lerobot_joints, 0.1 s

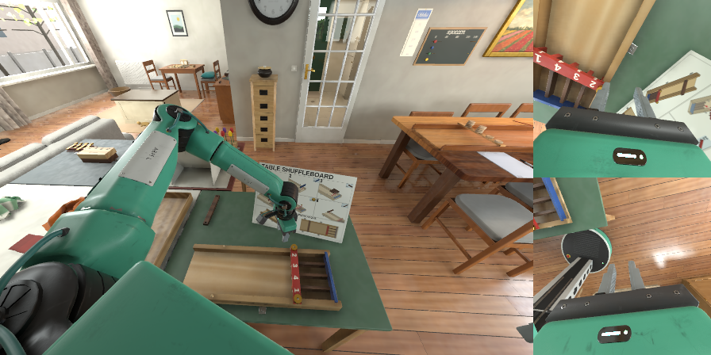R joints 63 79 -50 135 96 -102 31, 384 -358 339, 0 1 -100, 40 -92 -1, 24. L joints 98 32 -127 110 -95 57 -150, 509 149 122, 0 1 -100, 73 68 0, 46. Torso joints 738. Base. Head 26 40. Camera 132 34 738, 69 33 -65, 43 -90 0
{"right_j1.pos": 62.7, "right_j2.pos": 79.5, "right_j3.pos": -50.5, "right_j4.pos": 135.2, "right_j5.pos": 95.5, "right_j6.pos": -101.8, "right_j7.pos": 31.3, "right_grip.pos": 22, "left_j1.pos": 98.2, "left_j2.pos": 31.6, "left_j3.pos": -127.0, "left_j4.pos": 109.6, "left_j5.pos": -94.6, "left_j6.pos": 57.3, "left_j7.pos": -150.3, "left_grip.pos": 42, "t1.pos": 737.9, "forward.pos": 0.0, "left.pos": 0.0, "turn_left.pos": 0.0, "pan.pos": 25.7, "tilt.pos": 40.2}

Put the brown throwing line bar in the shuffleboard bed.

{"right_j1.pos": 62.0, "right_j2.pos": 79.7, "right_j3.pos": -50.7, "right_j4.pos": 135.3, "right_j5.pos": 94.9, "right_j6.pos": -101.2, "right_j7.pos": 31.1, "right_grip.pos": 22, "left_j1.pos": 96.5, "left_j2.pos": 40.1, "left_j3.pos": -124.7, "left_j4.pos": 110.0, "left_j5.pos": -96.0, "left_j6.pos": 60.2, "left_j7.pos": -143.7, "left_grip.pos": 42, "t1.pos": 742.3, "forward.pos": -0.1, "left.pos": -0.1, "turn_left.pos": 0.0, "pan.pos": 25.6, "tilt.pos": 40.1}
